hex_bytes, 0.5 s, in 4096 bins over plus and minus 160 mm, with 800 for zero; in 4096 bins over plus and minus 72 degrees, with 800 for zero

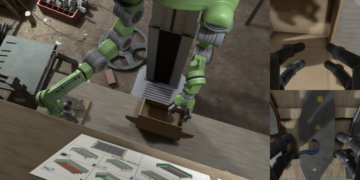R -433 1367 412, -1 100 -4, -29 -4 -95, 76, tips 18 -46 147, 18 46 147, -18 46 146, -18 -46 147. L 192 1233 368, -20 90 -38, 95 8 -31, 35, tips 18 26 146, 18 -25 146, -18 -25 146, -18 26 147. Base. Camera 1400, -1 92 38, 100 2 0

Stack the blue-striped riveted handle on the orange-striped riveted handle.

800800800800800800ABC8008D97EB8006E37D78006E87D88009227D8800800800800800800B84800800800800800800800800800800800800800800800
